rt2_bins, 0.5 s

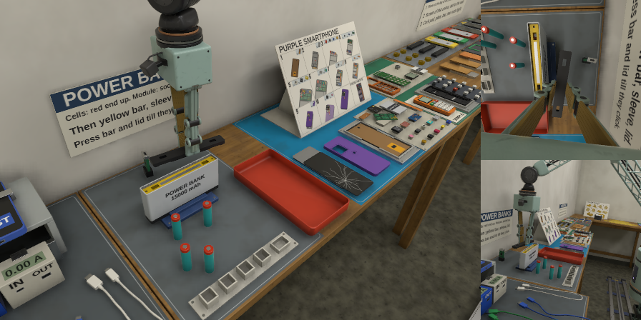R 829 394 120, -2 1 -100, 99 -16 -2, 28. Camera 248 767 597, 58 -54 -61, -67 -74 3

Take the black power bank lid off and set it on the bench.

0 160 95 68 127 129 110 254
